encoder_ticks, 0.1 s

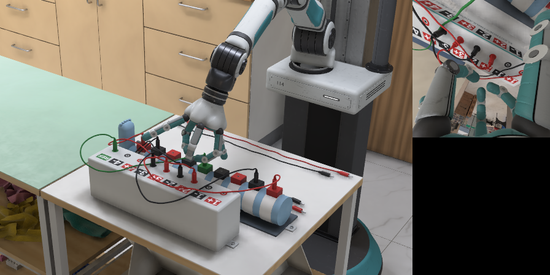R joints -10 43 64 -16 51 -43, 822 81 192, 40 -14 -90, 48 87 8, 21, tips 0 -19 133, 113 -37 129, 11 15 132, -11 15 133, -113 -37 129. Torso joints 608. Base. Camera 1972 957 1006, -72 -52 -46, -59 81 1
1935,2543,2774,1872,2632,1561,21,0,-19,133,113,-37,129,11,15,132,-11,15,133,-113,-37,129,608,0,0,2048

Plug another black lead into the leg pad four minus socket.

1933,2525,2761,1878,2666,1557,13,0,-16,131,112,-36,130,9,13,131,-9,13,131,-111,-36,130,608,0,0,2048
